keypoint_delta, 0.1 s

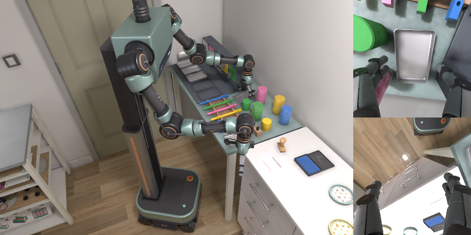R 202 988 772, 0 100 0, 22 0 98, 126, tips 0 -75 146, 12 74 147, -12 74 147. L 350 1084 1414, -1 100 0, -45 0 89, 100, tips 0 59 145, 12 -58 147, -12 -58 147. Base. Camera 1976, -7 66 74, 99 10 0

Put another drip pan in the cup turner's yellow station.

R500500500i500500500m500500500 L499504502500500504503500495t500500500i500500500m500500500 B500500500
